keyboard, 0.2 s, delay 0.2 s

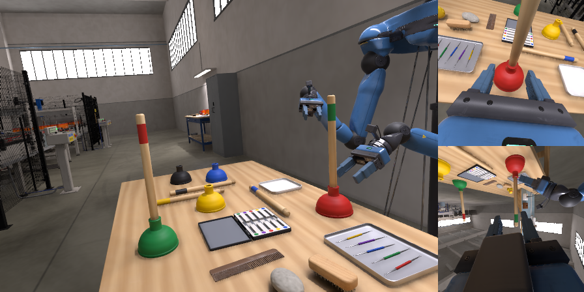R 380 85 1054, -23 43 -87, 97 14 -19, 42. L 384 256 775, -84 48 -24, -28 0 96, 66. Base. Camera 367, -2 16 99, 100 9 0

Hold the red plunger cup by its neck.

L> a22 f14 s5 x18
